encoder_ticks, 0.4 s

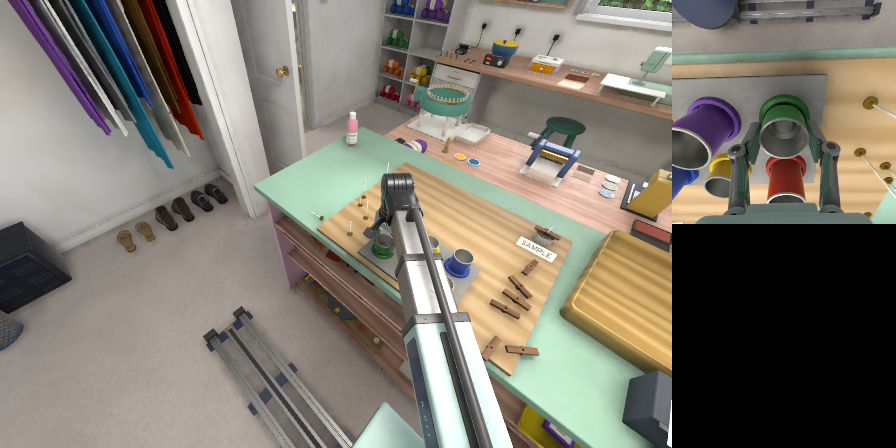R joints -46 96 99 99 0 -96 46, 501 473 64, 0 0 -100, 0 100 0, 55. Torso joints 690. Base. Camera 13 225 724, 49 47 -74, 69 -73 0
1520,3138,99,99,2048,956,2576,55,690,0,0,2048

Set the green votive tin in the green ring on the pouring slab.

1520,3127,98,98,2048,967,2576,50,690,0,0,2048
